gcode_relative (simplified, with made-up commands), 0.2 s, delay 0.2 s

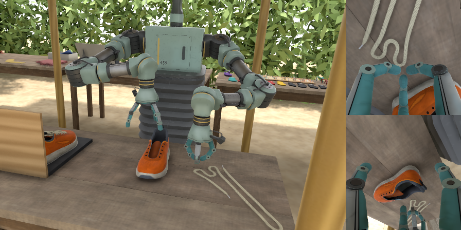R 372 -58 127, 6 7 -100, -31 95 5, 142, tips 0 -82 146, 71 41 147, -71 41 146. L 503 163 44, 0 -1 -100, 100 -9 0, 14, tips 0 15 133, 13 -7 132, -13 -7 133. Base. Camera 1448 172 535, -94 -11 -32, -13 99 5

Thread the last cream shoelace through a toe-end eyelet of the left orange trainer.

T1 G91 G1 X0.3 Y0.3 Z-0.1
T2 G91 G1 X33.8 Y28.1 Z-1.2 A0.0 B-0.2 C2.8 S14.2
